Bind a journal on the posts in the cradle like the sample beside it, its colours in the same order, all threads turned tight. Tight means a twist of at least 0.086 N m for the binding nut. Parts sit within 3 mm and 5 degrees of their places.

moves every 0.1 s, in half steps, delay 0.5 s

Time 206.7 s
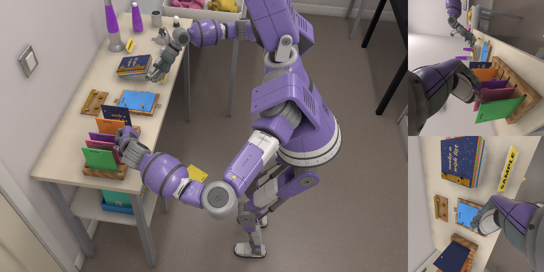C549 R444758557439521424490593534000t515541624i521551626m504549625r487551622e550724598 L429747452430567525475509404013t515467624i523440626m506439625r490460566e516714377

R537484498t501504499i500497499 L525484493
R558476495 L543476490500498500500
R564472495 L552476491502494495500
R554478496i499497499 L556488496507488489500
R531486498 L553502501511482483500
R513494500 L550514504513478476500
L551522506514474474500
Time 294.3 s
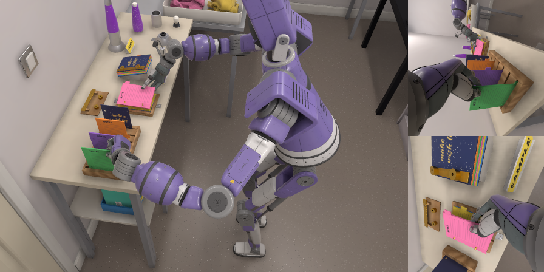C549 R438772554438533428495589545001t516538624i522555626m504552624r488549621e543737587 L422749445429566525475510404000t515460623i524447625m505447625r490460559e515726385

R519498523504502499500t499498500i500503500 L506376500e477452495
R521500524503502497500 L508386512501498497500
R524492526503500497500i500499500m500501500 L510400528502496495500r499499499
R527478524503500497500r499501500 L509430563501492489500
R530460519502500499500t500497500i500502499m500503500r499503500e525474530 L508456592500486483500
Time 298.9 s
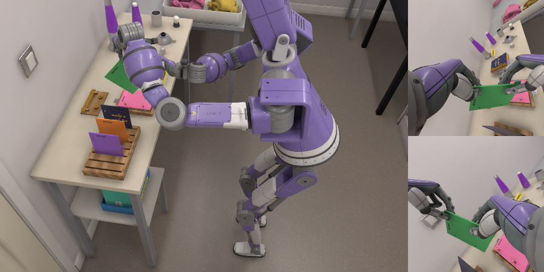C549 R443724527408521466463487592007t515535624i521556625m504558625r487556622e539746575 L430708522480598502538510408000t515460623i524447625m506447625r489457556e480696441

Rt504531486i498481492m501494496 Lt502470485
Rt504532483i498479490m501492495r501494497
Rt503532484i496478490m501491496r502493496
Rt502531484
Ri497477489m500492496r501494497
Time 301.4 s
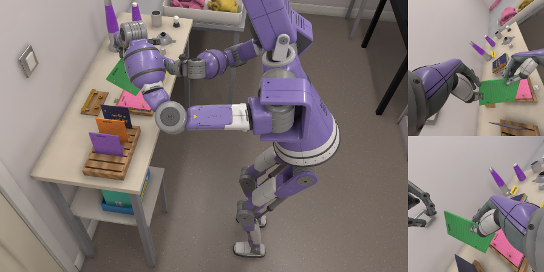C549 R442729532412525460460504591000t516539624i522553626m504551624r488548622e541744579 L432703515469595504528513405013t515467625i524439625m507439625r490460566e481697433

R494536538469496477500e517474530 L503558434499524528500
R494536538469496477500 L503560434497524528500
R496538533469496477500 L503564435496522527500
R496534531469496479500 L502562438498522526500
R494536525469496479500 L503564446497520522500
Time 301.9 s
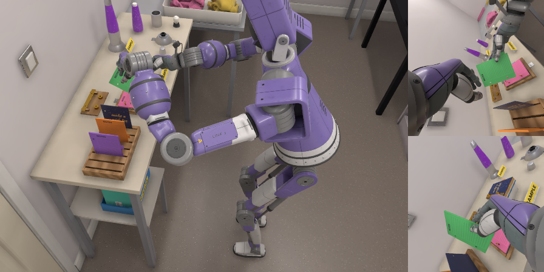C549 R441739541419530449461538584000t516539624i522553626m504551624r488548622e546740586 L432714498448585511503515401013t515467625i524439625m507439625r490460566e487708411

R493538522469496477500t502532484i497477489r501495498 L500566458498516518500
R491538518469496477500 L499568473498510511500
R491540516469496477500 L500566487
R492540513469494477500 L499556496
R492538513471494476500 L500540500500500500500
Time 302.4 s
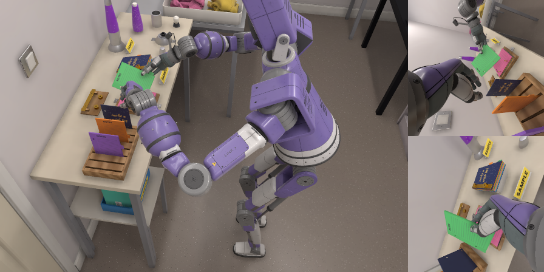C549 R440748549427529438469567567000t516539624i522553626m505551624r487548622e549735591 L432730482432570522480511403013t515467625i524439625m507439625r490460566e501718393

R494540513474496479500 L501524502
R497540510480498486500 L500510500
R498534505487498492500
R499526503494500496500
R500516500
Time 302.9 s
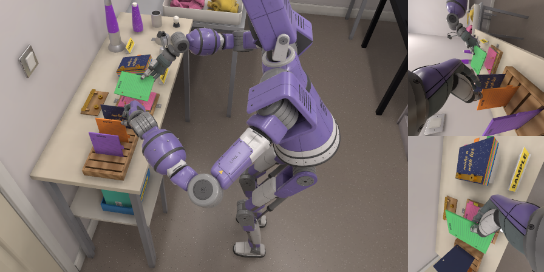C549 R438758553436524427483588544000t516539624i521554626m505551624r488547621e546734591 L432745479430567524475509403013t515467625i524439625m507439625r490460566e507723390

hold
R500502500t501532483i498476488m500495497
hold
hold
R500504500501498502500 L495504504
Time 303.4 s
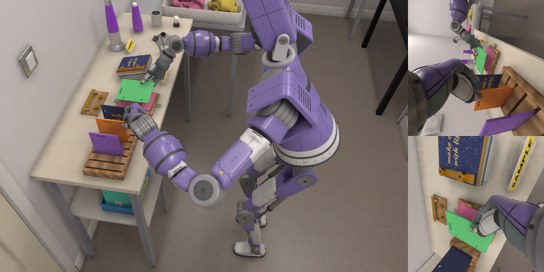C549 R437766554439521424490593534000t516539624i521554626m505551624r488547621e545736588 L432746479430567524475509403013t515467625i524439625m507439625r490460566e507724390

R501508502 L489510506501500502500
R501512502501498504500 L484516508
R501512502 L482520508t500496500i500502500m500502500
R502512499504500501500 L482518510t500494500i500505500m500505500
R500510500506500500500 L486512507t500494500
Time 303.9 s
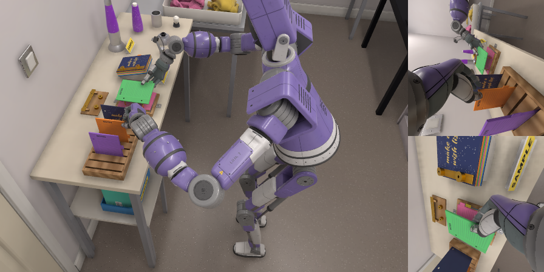C549 R437767554439521424489593535000t516539624i521554626m504551624r487547622e545736588 L432746479430567524475509403013t515467625i524439625m507439625r490460566e507724391

R499512498508500499500 Lt500494500i500505500m500505500
R499512498506500500500e497496503 Lt500494500i500505500m500505500
Lt500497499i500501500m500501500
R501502502502500499500 Lt501484494i498506497m499506496r500500499
Lt503472486i497512494m498512493r500500497
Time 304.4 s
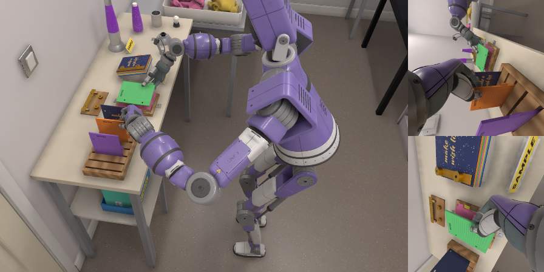C549 R438770554439523424488592538000t516539624i521554626m504551624r487547622e545737588 L427751481429566524475509404003t515462625i524444625m507444625r490460566e505726395

Lt505465481i496517492m498516490
Lt505467482r500500497
Lm498517491r500500497
Rt500531484m500495498
Lr500500497
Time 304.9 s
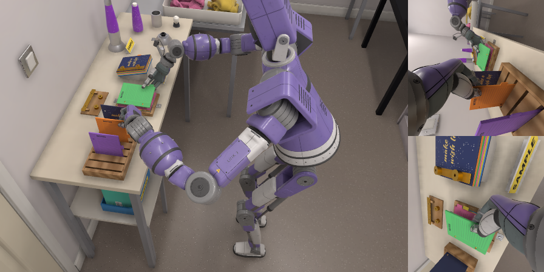C549 R438772554439526425488591540000t516539624i521554626m504551624r487547622e545737588 L427751481429566524475509403000t515459624i524445625m506445625r490460565e505726395

hold
Lm496517490r500499497
R500500500502500499500t500524489i498481491m500497498r501497498
R499498498507502496500t500509497i499493497m500499499r500499499 L500492500
R499496498514506491500t500499500i499501500m500501500r500501500 L500480500r500499499
R499496496520508489500t500499500i499502500m500501500r500501500 L500460500
R501496497519508487500t500499500i500502500m500502500r500502500 L500442500
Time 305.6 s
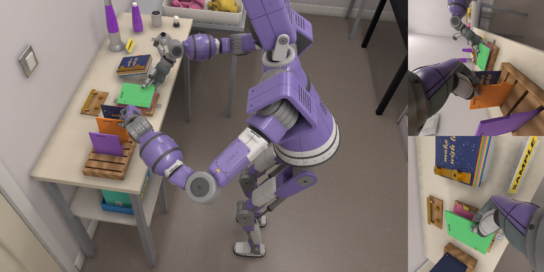C549 R438772554439526425488591540000t516539624i521554626m504551625r487547622e545737588 L427751481429566524475509403000t516458624i524445625m509445625r490460559e505726395

R503496501512506492500t500498500i500502500m500502500r500502500 L502418499r500499499
R507498508t500495499i500506499m500506500r500507500 L504400499e480456492
R514500516502502499500t499495500m500506500r500511500 L506388498e477450495
R519498525503502497500t499498500i500503499r500508500 L506376500502500499500e475446500
R524496528m500503501r500505500 L507386508501498497500
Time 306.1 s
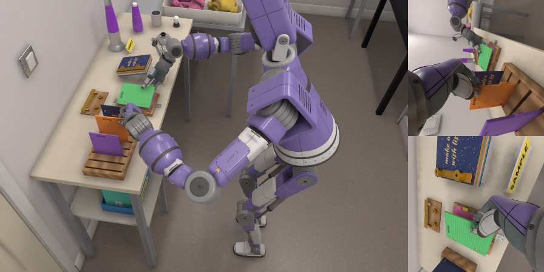C549 R438772554439537430495586550003t516537624i521556626m504553625r487549622e542735588 L427745481429566524475509403000t514458624i524445625m505445625r490458557e503723394

R526490527503500497500i500499500 L507400521502494493500
R529472524504500499500 L504432541501488485500
R534452520504500501500t500497500i500503500m500503499r500504500 L502452561501482478500
R537444509508500506500t500495501i500504500m500504500r500505500 L502472573502478474500
R535442497513500513500r500504500 L501478578501476472500
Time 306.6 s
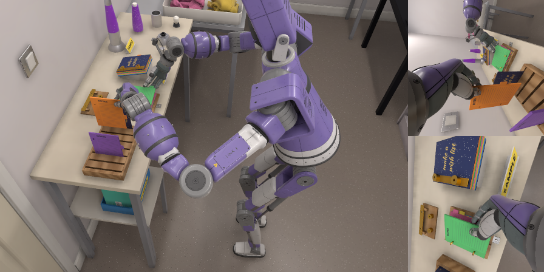C549 R441771559438543434501584555014t515532624i521562625m504560625r487560622e545733591 L428714481429567524476510403000t514458624i524445625m505445625r490457556e497711394

R531448485519500519500t500498500 L501482578503476472500
R528456478525498523500 L501484576503476472500
R528460471528498526500 L501494570503476472500
R528460469528498526500 L499504564501476472500t505468483i496518491
R528460469528498526500e517496507 L495516554503476472500
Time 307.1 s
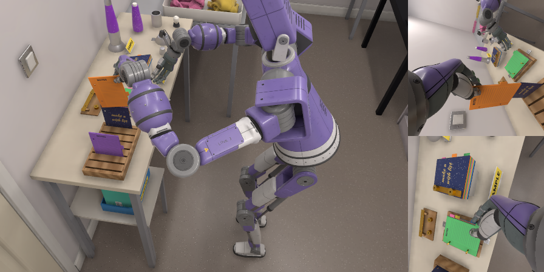C549 R449761562437545437499581559020t515529624i521564625m504564625r487565622e553728598 L429703494439578516492514401000t514458624i524445625m505445625r490457556e486702410

R526462470528498526500e515502501 L495522546503478472500
R525462468529498528500e515524488 L495528542503478472500
R521462468527498529500e514548472 L497524539502480476500
R510464467526498527500e502558463 L497520528500484483500
R498462463528498526500 L496510520500488487500
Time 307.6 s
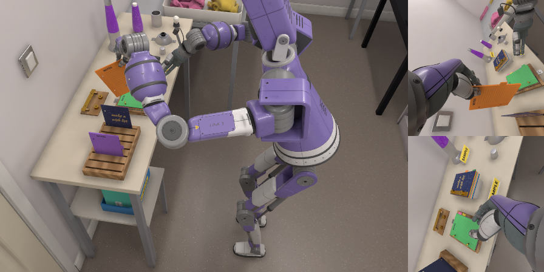C549 R456749557428544447482563576022t515528624i521565625m504565625r487566622e559726600 L430702512459591506517514402000t514458624i524445625m505445625r490457556e481696429

R485462456529500528500
R477462453529498528500 L499502503
R472462450529498528500
R473464452528498526500
R474464454526498527500e462518464
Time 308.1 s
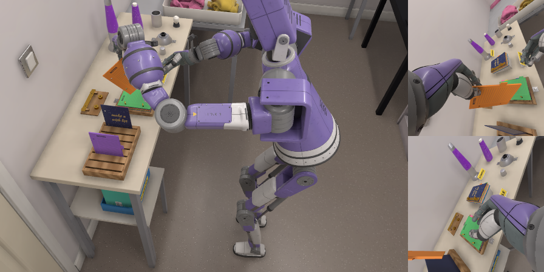C549 R461739549418537456468535588022t515528624i521565625m504565625r487566622e560736594 L430708522479598502537509407000t514459624i524446625m505445625r490457556e480694441

R478468459526498525500e467510471
R483476468519500519500e475508477
R488484479513500513500
R494490489
hold
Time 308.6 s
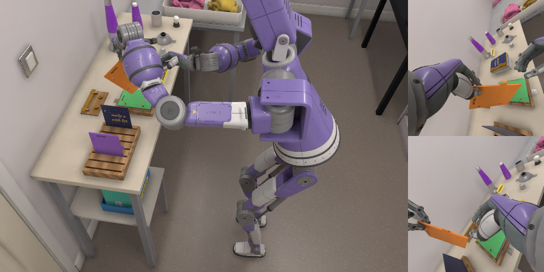C549 R454728535410525464462500593022t515528624i521565625m504565625r487566622e550744583 L429709522481598502538509408000t514459624i524446625m505445625r490457556e480694441

hold
hold
R492502496
R481504494501502502500
R471504489501504502500
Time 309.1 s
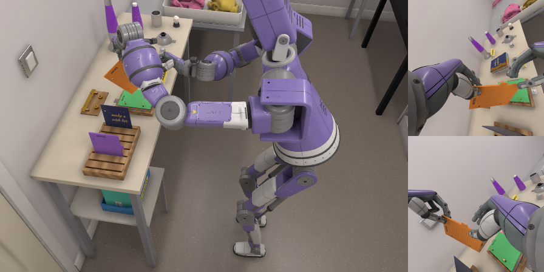C549 R451724530408520466463486592022t515528624i521565625m504565625r487566622e546745579 L429709522481598502538509408000t514459624i524446625m505445625r490457556e480694441

R466506486500504500500t500503500i500497500m500497500r500497500
R468504488500504500500t500505500i500495500m500495500r500495500
R476504491i500495500m500494500r500495500
R488502496t500504500i500495500m500494500r500494500
Rt500504500i500495500m500494500r500494500
Rt500504500i500495500m500494500r500494500
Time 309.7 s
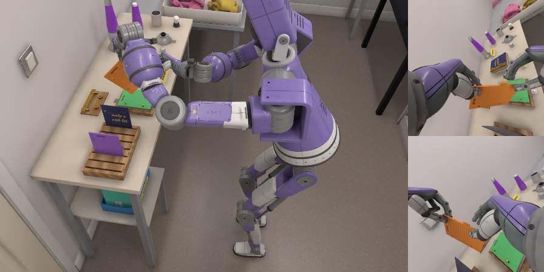C549 R447724529407519467465486592022t515528624i521565625m504565625r487566622e542747575 L429709522481598502538509408000t514459624i524446625m505445625r490457556e480694441

Rt500504500i500495500m500494500r500494500
Rt500504500i500494500r500495500
Rt500501499i500498499m501499499r500495500
Rt501514495i499492496m501496497r500495500
Rt503526488i498486493m501493496
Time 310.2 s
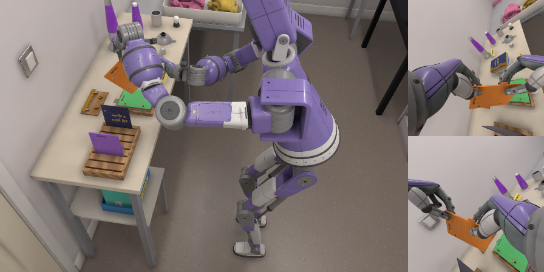C549 R443725527407519469466486593006t515535624i521557626m504556626r487557622e540747572 L429709522481598502538509408000t514459624i524446625m505445625r490457556e480694441

Rt504533483i498481490m501491495
Rr501496498 Li495519491
Ri499480491m500490495r502494497
R500500500t503530485
Lt504475489i496514494m500514493
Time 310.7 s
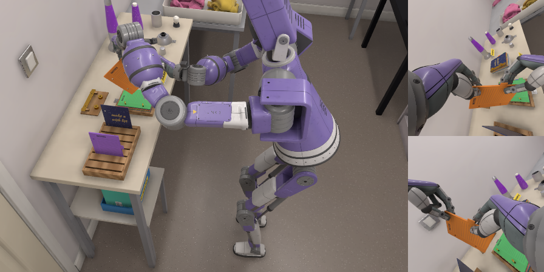C549 R443725527407519469466486593000t515538624i521554625m504552625r487549622e540747572 L429709522481598502538509408000t514459624i524446625m505445625r490457556e480694441

Rr501494497 Lt501491497i499505498m500505498
Lt500501500i501500500m500499500
Lt500501500i501499500
Lt500501500i500499500m500498500
Rt503531484m501492495r501496498 Lt500502499i500498499m500498499
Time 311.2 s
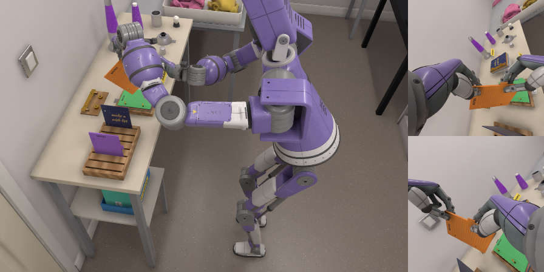C549 R443725527407519469466486593000t516539623i520554625m504551625r488548622e540747572 L429709522481598502538509408000t514459624i523445625m505445625r490457556e480694441

Lt500506499i500496499m500495499r500501502
Lt501505500i500495500m501496500r500501505
Li499496500r500501505
Li499499500m501500500r500501506
Lt500501500i500501500r500501505
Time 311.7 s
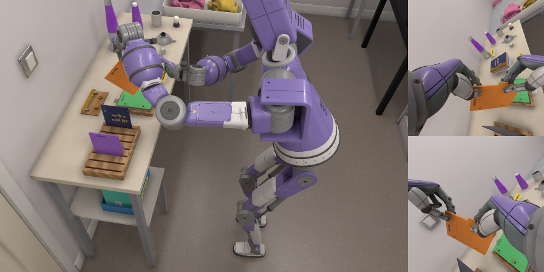C549 R443725527407519469466486593000t516539623i520554625m503551625r487548622e540747572 L429709522481598502538509408004t514461625i524443626m505442626r490457556e480694441

L502490499r500501504
R500500500 L506478498
R499504504495500498500e498494507 L509468495501502502500
R498512513489498493500 L509466490500506506500r500500501
R497518522483498487500 L511484482500512513500m501501500
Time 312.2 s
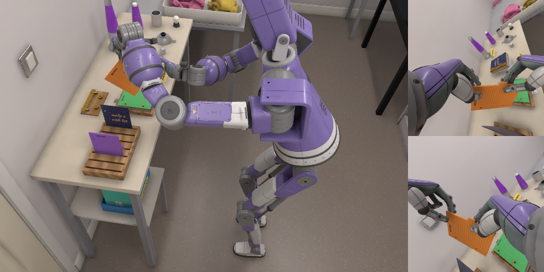C549 R443725527407519469466486593000t516539623i520554626m503551624r487547622e540747572 L429709522481598502538509408014t515467624i524438625m506438625r490459563e480694441

R497526528475496481500t502530485i500479490m501492497 L510508473498516520500
R496532533469496479500 L507526464498520524500m500501500
R496534537469494479500 L508534461499522528500e508536436
R496534537469494479500 L508540461499524528500
R497534539467494478500 L508544461497524528500
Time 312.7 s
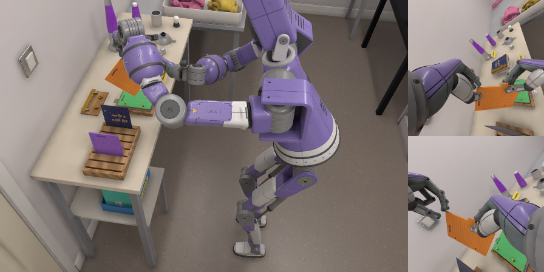C549 R442727529408521467465492593000t516539623i520554626m503551624r488547622e540746575 L431702521478597502535510407014t515467624i524439625m506438625r490460566e480692438

R496534537469496477500e515480531 L509546463499522528500
R496534537469496477500e514476533 L508552461499522528500
R495534535469494477500 L508556461498524526500
R495536535469494477500 L507560459496524527500
R495536534469494477500 L506562462496522527500
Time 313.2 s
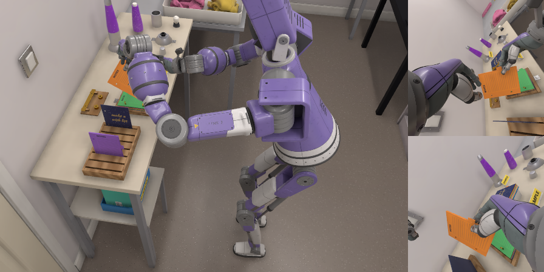C549 R441735538414527456462524589000t515539623i520554626m503551625r488547622e546744581 L433710512456590507513515402013t515467624i524439625m506439625r490460566e483702422

R495536529469494477500 L507564464498522526500
R493536523469494477500 L505564471499518522500
R494538519467494478500 L503568478499512515500
R493536515468496479500 L501566489500506506500
R493538515469496477500 L501564496
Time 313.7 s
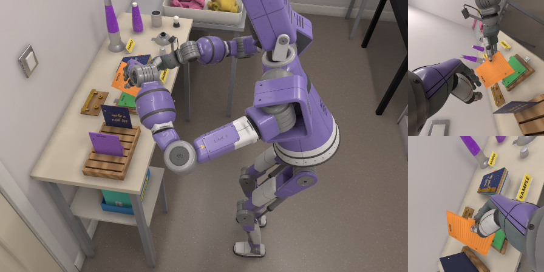C549 R440745547423530444466556576000t515539623i520554626m503551625r488547622e549738589 L434724502437576517489513401013t515467624i524439625m506439625r490460566e491714406

R492538513469494477500 L500546500500500500500
R492540513469494479500 L500534500
R495538510478496484500 L500514500
R496536508483498489500
R499530504491498492500t501530485i500479489 L500500500
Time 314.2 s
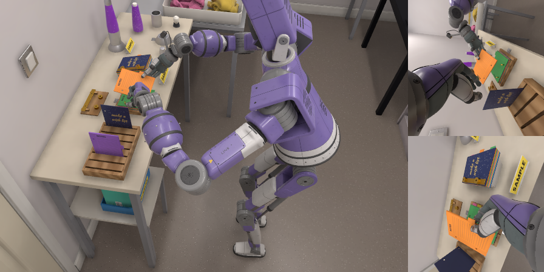C549 R439756552433526431479583552000t515539623i520554626m503551625r488547622e548736590 L435742496430567525476510403013t515467624i524439625m506439625r490460566e498721400

R501522502
R500512500
hold
hold
hold
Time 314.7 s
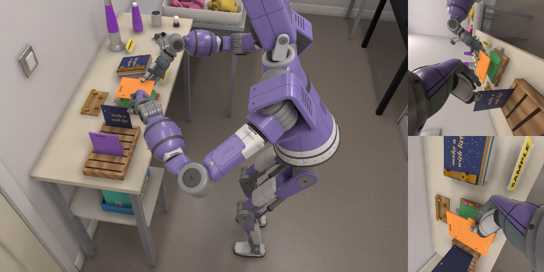C549 R438764554438521424489593534000t515539623i520554626m503551625r488547622e545737588 L435746496430567524476510403013t515467624i524439625m506439625r490460566e499723400

hold
hold
hold
R500498500
hold
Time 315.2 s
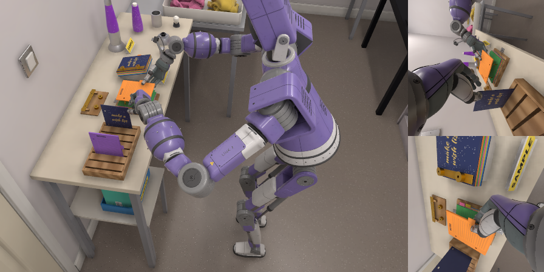C549 R438767554439521424490593534000t515539623i520554625m503551625r487547622e545738587 L435746497430567524476510403013t515467624i524439625m506439625r490460566e499723400

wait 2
R501504502503500501500 L494504502
R501508502505498502500t500529485r500498499 L487510505
R501510502508498504500 L477516508501502502500
R499508503508498504500 L474518509t500498500i500502500m500502500
R500508500509500501500 L477516508t500496500i500504500m500504500
R500510500508500499500e497494503 L483512506t500496500i500504500m500504500
R499510498506500500500 Lt500496500i500505500m500504500
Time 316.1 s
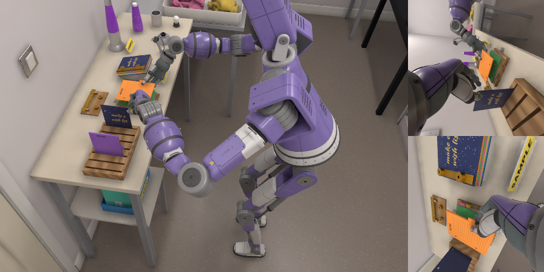C549 R438767555439522424488592537000t515539623i520554625m503551625r487548622e545738587 L433748497430567524476510403013t515467624i524439625m506439625r490460566e499724401

R500508500506500500500 L498502501t500496500i500505500m500504500
R502508499 L500502500t500496500i500505500m500505500
R500504500 Lt500496500i499505500m500505500
Lt501489496i498505498m500504498r500500499
Lt503476489i497510495m499509494r500500497
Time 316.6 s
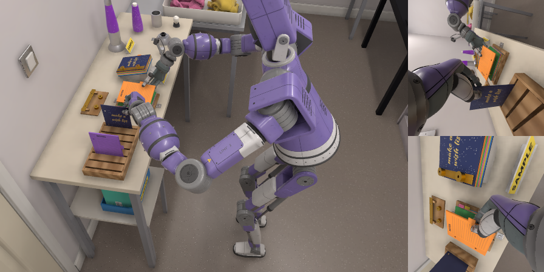C549 R437770555439527425487590542000t515539623i520554625m503551625r487548622e545737588 L428751499429566525475510404004t515463624i524444625m506444625r490460566e497724404

R500500500 Lt505466481i496515491m499514490
Lt505469483r500500497
Lt505469484i496517492m500516491r500500497
Lr500500497
Lr500500497
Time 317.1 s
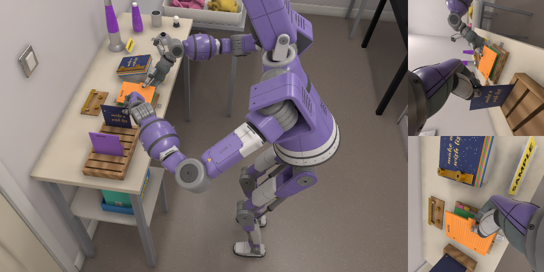C549 R437771555439528426487589544000t515539623i520554625m503551625r487548622e545737587 L428751499429566525475510404000t515460624i524447625m506447625r490460565e497724404

hold
Lr500499497
R500494500
R500488500499500498500
R498484501499500496500 Lr500499499
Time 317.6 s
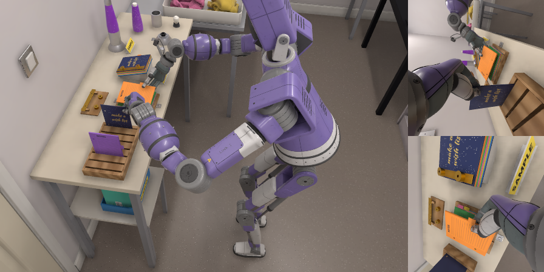C549 R437771555439528426487589544000t515539623i520554625m503551625r487548622e545737587 L428751499429566525475510404000t514458623i520447625m506447625r490460559e497724404

R498484501498500494500
R500490500497500492500
R500494500497500491500t500529486 Lt505470484r500499499
hold
hold
R498502501496500501500
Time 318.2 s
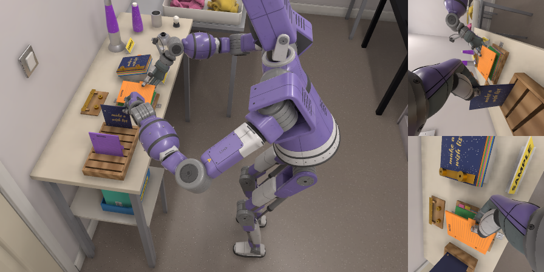C549 R437768554440529425490589543000t514539623i520554625m503551625r487548622e544736588 L428751499429566525475510404000t514458623i520447625m506447625r490458557e497724404

R499504503494498502500
R499506503492498503500
R499506503492498503500
R500508500498498501500 Lt504470484m499516490
R500510500504500499500
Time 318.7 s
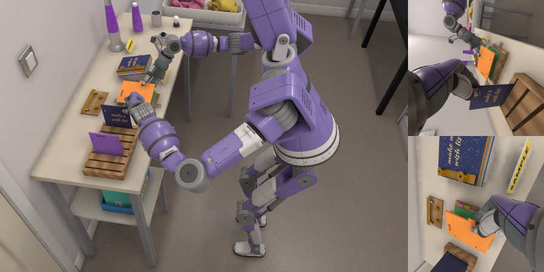C549 R437768554441530425493591541000t514539623i520554625m503551625r487548622e542736588 L428751499429566525475510404000t514459623i519447625m506447625r490457556e497724404

R499512498506500498500
R499512498506500500500
hold
hold
hold
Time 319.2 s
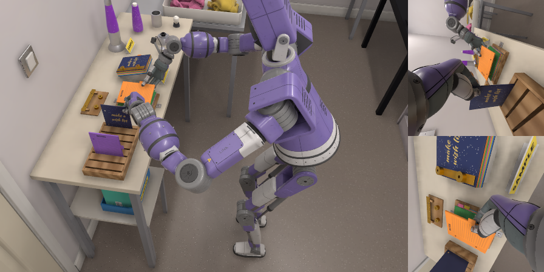C549 R437769555442527423492592539000t514539623i520554625m503551625r487548622e542736587 L428751499429566525475510404000t514459623i519447625m506447625r490457556e497724404

R501500497509502495500t499515494i500489496m501496498r501498499 L500492500t502475488i501514494m499514492
R501498497516506490500t500501500i500499500m500499500r500499500 L500480500t501479491i501512495m499512494
R499496496519508487500t500499500i500501500m500501500r500501500 L500460500t500482492i500510496m499511494
R499496498517506488500t500499500i500501500m500502500r500502500 L502442499t499483493i499507497
R501496502512504492500t500499499i500502499m500502499r500503500 L504418499t499485494i499506498m500509495
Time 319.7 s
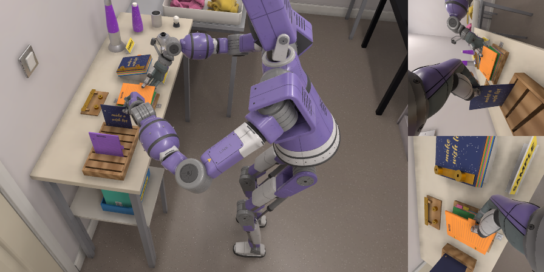C549 R437771555442530424492591542000t514539623i520554625m503551625r487548622e542737587 L428751499429566525475510404000t514459623i520447625m506447625r490457556e497724404

R507500508507502496500t500498499i500502499m500503499r500503500 L506402500t499486494i499505498e481452494
R514500516504502499500t500495500i500506500m500508500r500508500 L506384500t499486495
R519498523504502499500t500496501i501505500r501510499 L506376500t499487495
R521496524504502499500t500498501m501505500 L505384502499498498500
R524494526503500497500i501500500m501501500 L505400509500494494500m499508496
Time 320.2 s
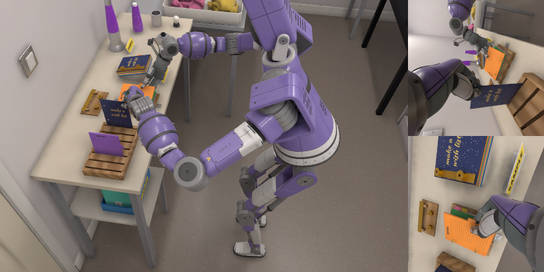C549 R437771554442545432502584553004t515536624i520556625m503553626r487551622e539735586 L429739499429566525475510404000t514460624i524448625m508447625r490457556e495720404

R527480524503500497500 L502430518501488485500
R531462521t500497500i500502500m500503500r500504500 L500456525501482478500
R534448512505500502500t500496500i500504500m500504500r500504500 L497472528502478474500
R535442503510500509500e533472533 L496478531503476472500
R533448491516498516500m500502500 L496484533503476472500
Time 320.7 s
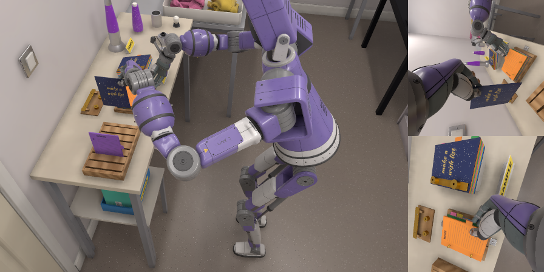C549 R442770560442548434505582556014t515532624i521562625m504561625r488561621e543733590 L430710499430568524477510403000t514460624i524447625m506447625r490457556e489705405

R530454481520498521500r500501500 L496486533501476472500
R525460474523498524500 L495494535501476472500t499488496i499504499m500507496
R524464473524498526500 L496504537501476472500
R524466473526498525500 L497516541501476472500
R525466474526498525500 L497522541501476472500
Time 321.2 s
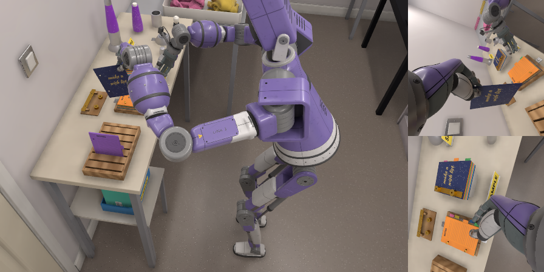C549 R450758562439550438500578563022t514529624i521565625m504565625r488565621e550727597 L430702506444582513499515401000t514460624i524447625m506447625r490457556e483698417

R525466474526498527500 L495526542501476472500
R524466473524496528500 L497524539502478474500
R519464470524496528500 L498518530502484482500e499492534
R514464468526498527500 L498514520502490489500
R504466463526498527500e490544470 L499506509
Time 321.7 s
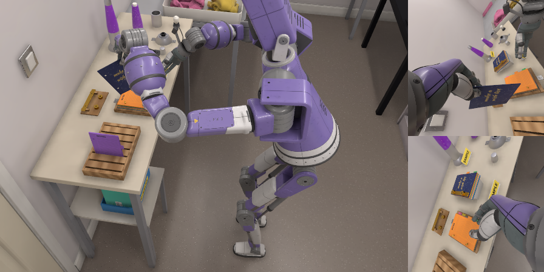C549 R457748556429548448484560578022t514529624i521565625m504565625r488566621e557726600 L430705516466594504524513404000t514460624i524447626m507447625r490457556e480693431

R493466460524498526500e481550462 L501502502499498498500
R481466458524498528500e471544459 Lt500488495i499505498
R477464457526498527500e464532462 L500498500500500500500
R476468455526498527500e464528462
R477468457524498528500e466524463 Lt500488496
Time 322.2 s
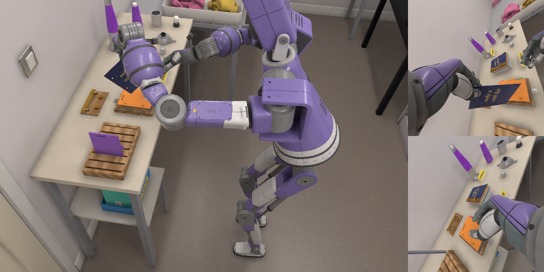C549 R461739549419540457469534589022t514529624i521565625m504565625r488566621e558731597 L430709523480598502538509408000t514460624i524447626m507447625r490457556e480692440

R478468459524498526500e467520467
R479470463522498522500e471514470
R483476470517500519500e477510476
R489486480511500513500
R497496491
